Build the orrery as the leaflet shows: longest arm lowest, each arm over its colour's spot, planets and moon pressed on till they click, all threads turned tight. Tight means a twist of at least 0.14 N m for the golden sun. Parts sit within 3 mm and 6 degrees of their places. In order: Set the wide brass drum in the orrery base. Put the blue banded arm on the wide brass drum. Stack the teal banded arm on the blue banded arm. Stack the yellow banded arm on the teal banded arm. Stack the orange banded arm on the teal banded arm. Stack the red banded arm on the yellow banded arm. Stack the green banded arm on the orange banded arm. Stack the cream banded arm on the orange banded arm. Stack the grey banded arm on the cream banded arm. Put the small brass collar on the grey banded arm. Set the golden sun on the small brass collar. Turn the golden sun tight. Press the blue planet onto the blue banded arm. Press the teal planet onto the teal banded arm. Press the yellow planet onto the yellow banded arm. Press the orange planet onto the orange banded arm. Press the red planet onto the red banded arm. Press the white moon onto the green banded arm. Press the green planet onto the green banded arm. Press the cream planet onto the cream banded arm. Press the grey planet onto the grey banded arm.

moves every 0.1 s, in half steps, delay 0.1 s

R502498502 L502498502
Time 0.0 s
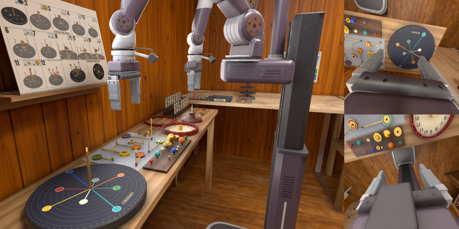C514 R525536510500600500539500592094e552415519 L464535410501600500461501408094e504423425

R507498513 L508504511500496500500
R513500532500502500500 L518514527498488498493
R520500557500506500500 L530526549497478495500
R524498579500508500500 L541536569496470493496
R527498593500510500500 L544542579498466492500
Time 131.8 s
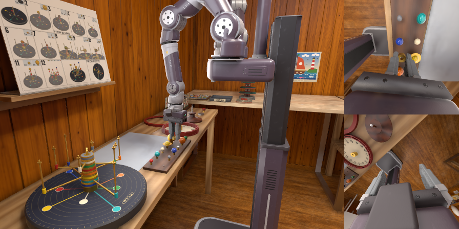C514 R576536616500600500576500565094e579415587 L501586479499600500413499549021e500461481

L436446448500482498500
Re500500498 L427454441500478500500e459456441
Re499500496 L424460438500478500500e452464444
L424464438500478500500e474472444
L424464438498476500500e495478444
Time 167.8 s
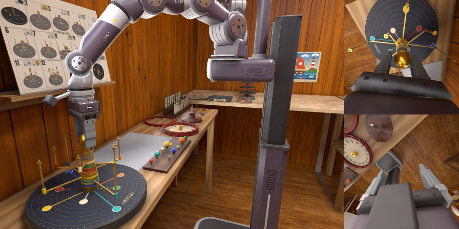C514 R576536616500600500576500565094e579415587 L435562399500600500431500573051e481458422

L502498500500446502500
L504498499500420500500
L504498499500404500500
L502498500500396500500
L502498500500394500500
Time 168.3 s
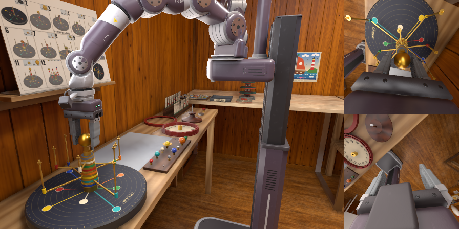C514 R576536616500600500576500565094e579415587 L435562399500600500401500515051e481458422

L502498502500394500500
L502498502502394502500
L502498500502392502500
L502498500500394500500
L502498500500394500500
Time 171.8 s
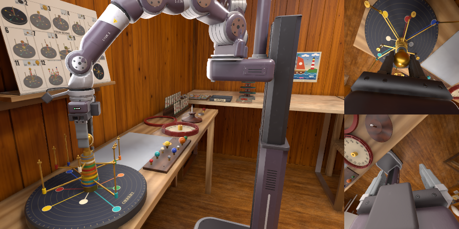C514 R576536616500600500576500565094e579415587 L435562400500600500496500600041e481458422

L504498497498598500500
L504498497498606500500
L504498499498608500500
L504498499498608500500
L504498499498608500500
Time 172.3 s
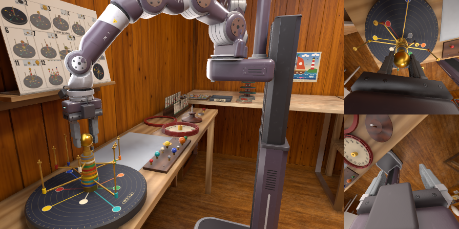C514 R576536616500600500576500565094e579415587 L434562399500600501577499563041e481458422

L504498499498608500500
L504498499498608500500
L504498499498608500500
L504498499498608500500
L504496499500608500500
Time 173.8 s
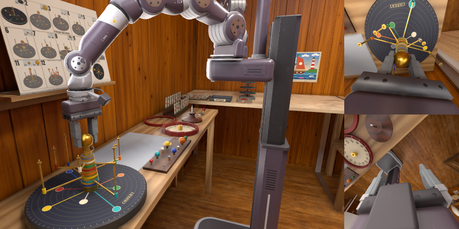C514 R576536616500600500576500565094e579415587 L434562400500600500431501428041e481458422

L505496497498608500500
L505496497498608500500
L504496497498606500500
L504496497498606500500
L504496497498606502500
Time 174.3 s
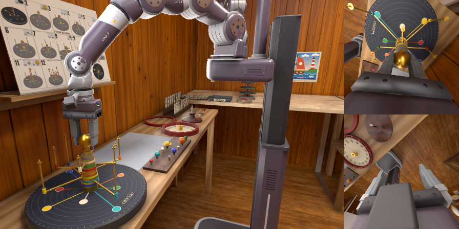C514 R576536616500600500576500565094e579415587 L434562400501600500402500520041e481458422

L504496497498590502500
L504496497498570500500
L504496497500540500500
hold
hold
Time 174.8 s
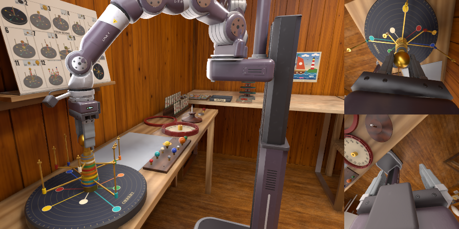C514 R576536616500600500576500565094e579415587 L434562400500600500432500573041e481458422

hold
L504496497500500500510
hold
hold
hold
L500498500498486500500
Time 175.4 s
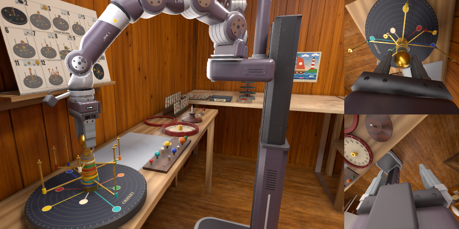C514 R576536616500600500576500565094e579415587 L435562399500600500432500573051e481458422

L500498500500460502500
L502498502500434502500
L504498501500410500500
L502498500500398500500
L502498500500394500500
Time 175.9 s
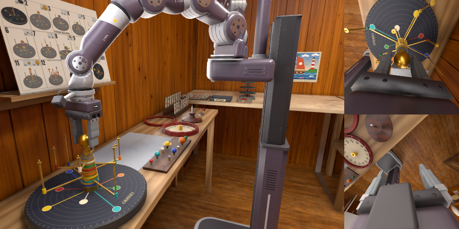C514 R576536616500600500576500565094e579415587 L435562399500600500406500535051e481458422

L502498500502394500500
L502498500502394502500
L502498500500392502500
L502498502500392500500
L502498502502394500500
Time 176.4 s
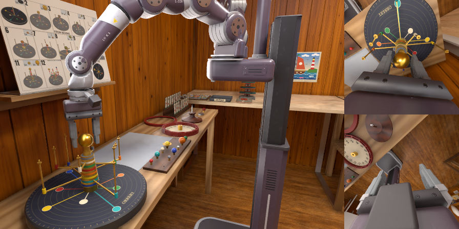C514 R576536616500600500576500565094e579415587 L435562399500600500421500439051e481458422

L502498500502394500500
L502498500500394500500
L502498500500394500500
L502498502500394502500
L502498500500394502500
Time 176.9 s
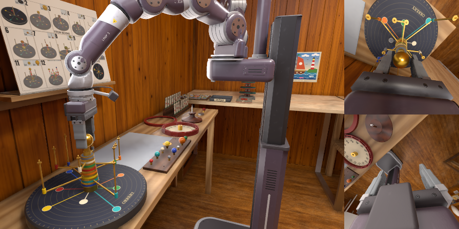C514 R576536616500600500576500565094e579415587 L435562399501600500509500400051e481458422

L504498499502394500500
L502496500502394500500
L502498500500394502500
L502498502500394502500
L502498502502394500500
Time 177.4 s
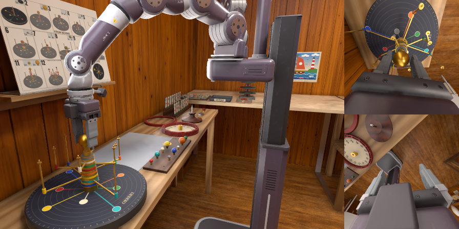C514 R576536616500600500576500565094e579415587 L435562399500600500589500454051e481458422

L502498500502392500500
L502498500500392500500
L502498500500394502500
L502498500500394502500
L502498500500394500500
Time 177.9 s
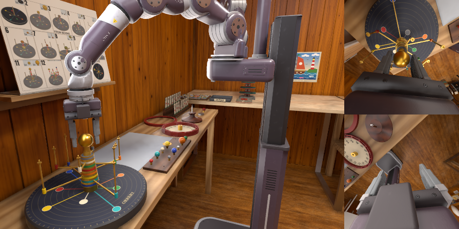C514 R576536616500600500576500565094e579415587 L435562399500600500586500551051e481458422

L502498502500394500500
L502498502500394500500
L502498500500404502500
L502498500500420502500
L502496500500446500500
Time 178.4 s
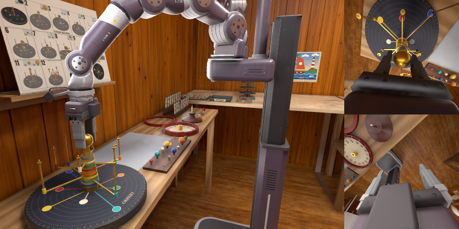C514 R576536616500600500576500565094e579415587 L435562399500600500506500600051e481458422

L502496500500476500500
hold
hold
L502498502500500500485
hold
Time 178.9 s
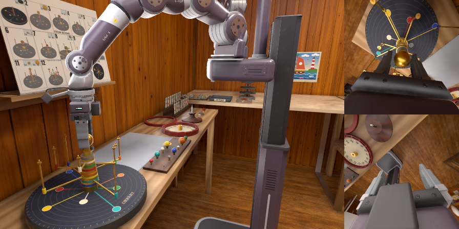C514 R576536616500600500576500565094e579415587 L435562399500600500482500598051e481458422

hold
hold
L502498498500516500500
L502498498500542500500
L502498498500568500500
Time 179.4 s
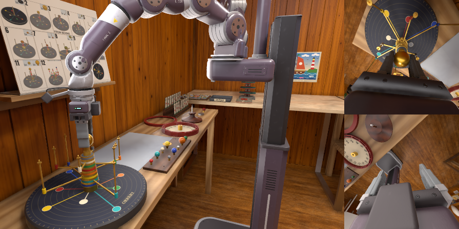C514 R576536616500600500576500565094e579415587 L435562400500600500490500600041e481458422

L502498498498590500500
L502498498498602500500
L502498500498606500500
L502498500498606500500
L504498499498606500500
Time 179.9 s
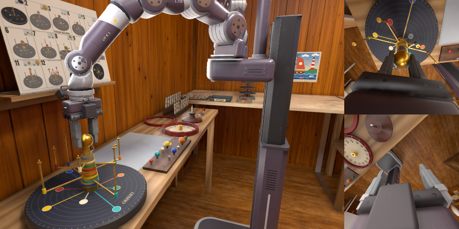C514 R576536616500600500576500565094e579415587 L435562399500600501571499571041e481458422

L504498499498606500500
L504498499498606500500
L504498499498606500500
L504498499500606500500
L504498499500606500500
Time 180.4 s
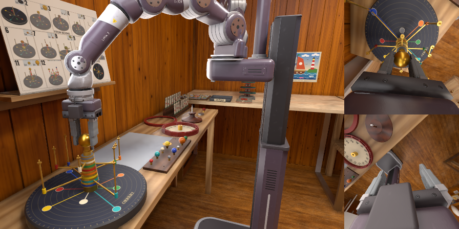C514 R576536616500600500576500565094e579415587 L434562399500600500598500478041e481458422

L504498499500606500500
L506498499498606500500
L506498499498606500500
L506498499500606498500
L506498499500606498500
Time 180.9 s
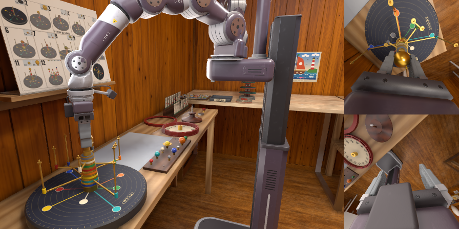C514 R576536616500600500576500565094e579415587 L434562399500600500534500406041e481458422

L506498499498606498500
L506498499498608500500
L505498497498598500500
L504498497498582500500
L502498500498556500500
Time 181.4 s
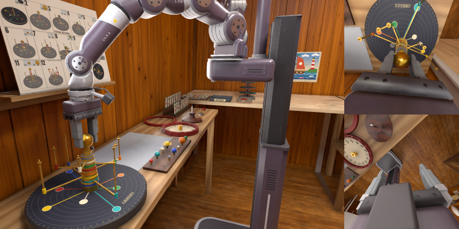C514 R576536616500600500576500565094e579415587 L435562399500600500445500417042e481458422

L500498500500528500500
hold
hold
L502498500500502500512
hold
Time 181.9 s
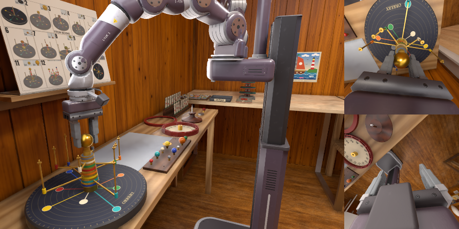C514 R576536616500600500576500566094e579415587 L435562399500600500431500428043e481458422

hold
hold
L502498502500496500500
L502498502500476500500
L502498500500454500500
L502498500500430500500
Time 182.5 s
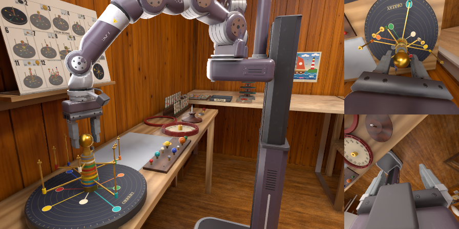C514 R576536616500600500576500565094e579415587 L435562399500600500436500423053e481458422

L502498500500414500500
L502498500500408502500
L502498500500408502500
L504498501500406500500
L502496502502408500500
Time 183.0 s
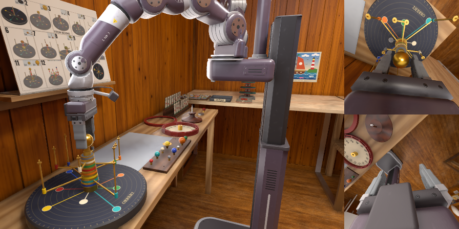C514 R576536616500600500576500565094e579415587 L435562399500600500508500400053e481458422

L502496500502422500500
L502494500500440500500
L504480501502464500500
L507462507504484497500
L517462515505490493500
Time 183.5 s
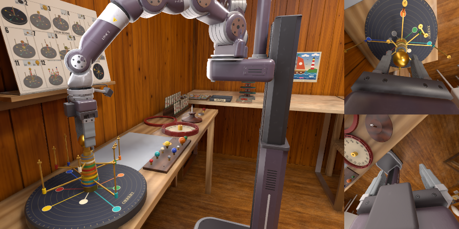C514 R576536616500600500576500565094e579415587 L435560399501600501566500425053e481457422

L528474529509490492497
L546494546512486489500
L559512561514482487500
L568522572516480487500
L573524577518478486496
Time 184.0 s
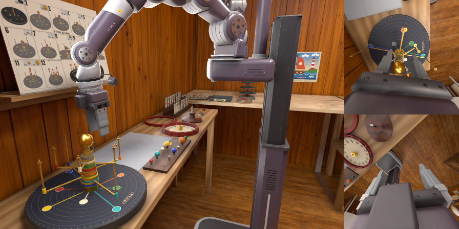C514 R576536616500600500576500565094e579415587 L444556409508599509575500434050e483450425

L575526581518478486500
L575526581520478488500
L575524581520476490500
L575524581520476490496
L574526581520478490500
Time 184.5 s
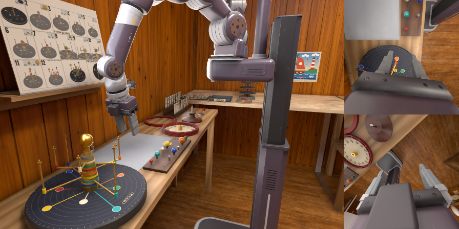C514 R576536616500600500576500565094e579415587 L463563431516595528587500452046e485448428

L574526581520478490500
L574524581523478491500
L573524579523478493496
L571524579522476496500
L571526579522476496500
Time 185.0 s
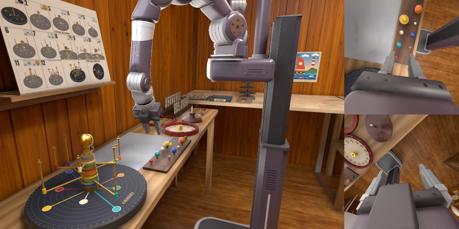C514 R576536616500600500576500565094e579415587 L483570453515586549596499471038e487452430

L566534576524478495500
L561546569524478497500
L548560554520478500500
L532572536518482500497
L517568521512486500500
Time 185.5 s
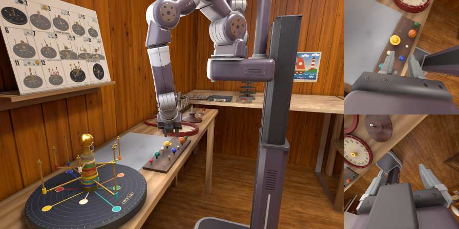C514 R576536616500600500576500565094e579415587 L499581472506574567600499492038e491470431

L506554507506490501500
L502530502
hold
hold
hold
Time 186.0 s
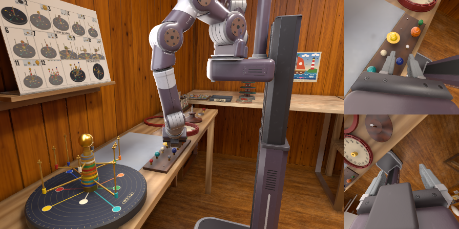C514 R576536616500600500576500565094e579415587 L501593475501569572600499499035e493484429

hold
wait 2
L500500498
L499500496
L500500498
hold
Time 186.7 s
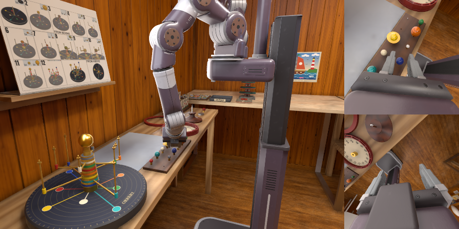C514 R576536616500600500576500565094e579415587 L501593475501570572600500499035e493484429

L500500500
hold
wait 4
L501512504
L500526508
L499532506
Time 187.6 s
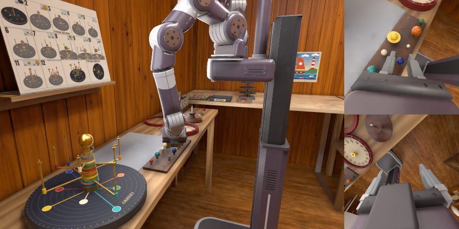C514 R576536616500600500576500565094e579415587 L501594475501570572600500499035e493485430

L500530502
L502520500
L502510500
hold
hold
